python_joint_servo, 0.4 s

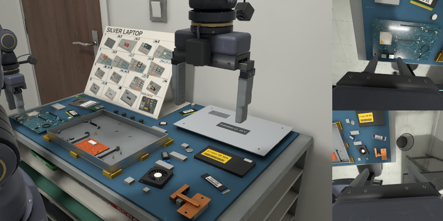R joints 15 1 -4 98 -19 75 -15, 360 -398 243, 0 0 -100, 0 -100 0, 110. L joints 0 16 -23 123 -21 36 -7, 336 332 60, -1 0 -100, -1 -100 0, 55. Torso joints 529. Base. Camera -39 -652 431, 70 61 -39, 65 -76 -2
right.servo_j([0.268, 0.023, -0.068, 1.702, -0.339, 1.312, -0.266])
right.gripper.move(0.110)
left.servo_j([0.007, 0.279, -0.407, 2.148, -0.363, 0.636, -0.119])
left.gripper.move(0.055)
torso.move(0.529)
base.move(0.000, 0.000, 0.000)

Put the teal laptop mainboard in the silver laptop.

left.servo_j([0.031, 0.333, -0.408, 2.157, -0.358, 0.569, -0.126])
left.gripper.move(0.056)
